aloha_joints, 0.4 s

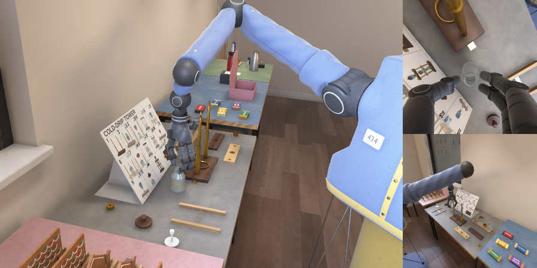R joints -27 116 13 124 -64 10 34, 549 -535 108, -1 0 -100, -18 98 0, 39, tips 0 -31 177, 15 30 178, -15 30 178. Torso joints 554. Base. Camera 1035 493 744, -45 -80 -40, -88 47 6
[-0.469, 2.022, 0.220, 2.157, -1.117, 0.176, 0.598, 0.26, 0.000, -0.031, 0.177, 0.015, 0.030, 0.178, -0.015, 0.030, 0.178, 0.554, 0.000, 0.000, 0.000]

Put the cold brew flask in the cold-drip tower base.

[-0.492, 2.017, 0.218, 2.156, -1.100, 0.155, 0.597, 0.17, 0.000, -0.024, 0.176, 0.015, 0.023, 0.178, -0.015, 0.023, 0.178, 0.554, 0.000, 0.000, 0.000]
